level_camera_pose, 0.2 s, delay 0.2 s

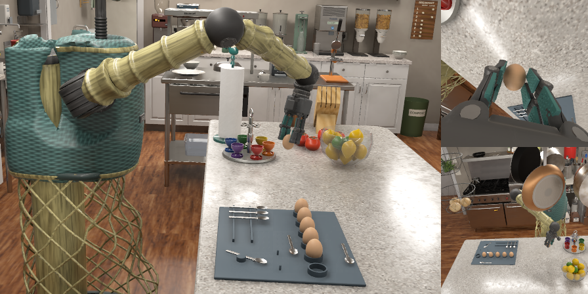R 270 507 1914, -22 95 -20, 70 1 -72, 39. Base. Camera 665, 1 28 96, 100 -4 0
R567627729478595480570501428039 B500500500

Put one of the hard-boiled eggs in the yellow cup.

R567625754477595481565501424035
